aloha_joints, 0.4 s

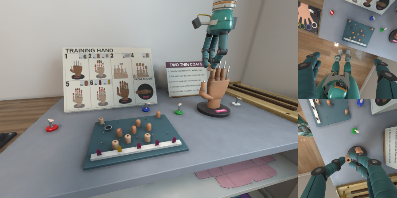R joints 84 91 -66 93 -81 88 -132, 478 -436 215, 3 0 -100, 91 -42 3, 6, tips 0 -13 145, 12 12 147, -12 10 146. L joints 129 28 -69 69 -67 106 -15, 435 -66 406, 0 0 -100, 0 -100 0, 126, tips 0 75 145, 12 -74 147, -12 -74 147. Torso joints 460. Base. Head -28 22. Camera 189 -44 264, 82 -44 -37, -47 -88 0
[2.256, 0.482, -1.203, 1.209, -1.174, 1.842, -0.264, 1.00, 0.000, 0.075, 0.145, 0.012, -0.074, 0.147, -0.012, -0.074, 0.147, 1.469, 1.581, -1.144, 1.622, -1.406, 1.537, -2.307, 0.05, 0.000, -0.013, 0.145, 0.012, 0.012, 0.147, -0.012, 0.010, 0.146, 0.460, 0.000, 0.000, 0.000, -0.489, 0.384]

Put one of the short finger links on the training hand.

[2.258, 0.482, -1.202, 1.208, -1.174, 1.843, -0.264, 1.00, 0.000, 0.075, 0.145, 0.012, -0.074, 0.147, -0.012, -0.074, 0.147, 1.570, 1.597, -1.141, 1.321, -1.411, 1.681, -2.502, 0.00, 0.000, -0.004, 0.141, 0.012, 0.003, 0.143, -0.012, 0.004, 0.144, 0.460, 0.000, 0.000, 0.000, -0.491, 0.383]
